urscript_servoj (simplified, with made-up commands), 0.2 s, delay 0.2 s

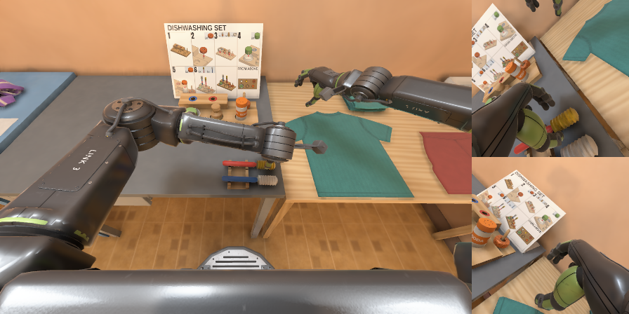R joints 99 56 -109 92 -120 19 -142, 639 -246 1001, 40 17 -90, 83 35 43, 67, tips 15 6 124, 24 88 126, 6 87 125, -10 40 66, -21 39 60. L joints 81 1 -95 101 44 -93 98, 424 -103 906, 0 2 -100, -100 4 0, 48, tips 15 -15 124, 23 -78 126, 6 -79 125, -10 -41 66, -21 -39 60. Torso joints 414. Base. Head 0 54. Camera 96 -3 1373, 58 0 -82, 0 -100 0
right: servoj([1.7201, 0.9830, -1.9067, 1.6084, -2.0979, 0.3277, -2.4706])
right: rq_move(78)
right: set_thumb([0.015, 0.006, 0.124])
right: set_index([0.024, 0.088, 0.126])
right: set_middle([0.006, 0.087, 0.125])
right: set_ring([-0.010, 0.040, 0.066])
right: set_little([-0.021, 0.039, 0.060])
left: servoj([1.4220, 0.0196, -1.6603, 1.7691, 0.7712, -1.6259, 1.7175])
left: rq_move(127)
left: set_thumb([0.015, -0.015, 0.124])
left: set_index([0.023, -0.078, 0.126])
left: set_middle([0.006, -0.079, 0.125])
left: set_ring([-0.010, -0.041, 0.066])
left: set_little([-0.021, -0.039, 0.060])
set_torso([0.414])
set_base([0.000, 0.000, 0.0000])
set_head([-0.0015, 0.9509])

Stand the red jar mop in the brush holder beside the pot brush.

right: servoj([1.7201, 0.9828, -1.9062, 1.6090, -2.0988, 0.3284, -2.4698])
right: set_middle([0.006, 0.089, 0.125])
right: set_ring([-0.010, 0.040, 0.065])
right: set_little([-0.021, 0.040, 0.059])
left: servoj([1.3949, -0.0116, -1.6874, 1.7062, 0.7532, -1.6306, 1.7212])
left: rq_move(128)
left: set_middle([0.006, -0.078, 0.125])
left: set_little([-0.021, -0.039, 0.059])
set_base([0.000, 0.000, -0.0002])
set_head([0.0007, 0.9501])
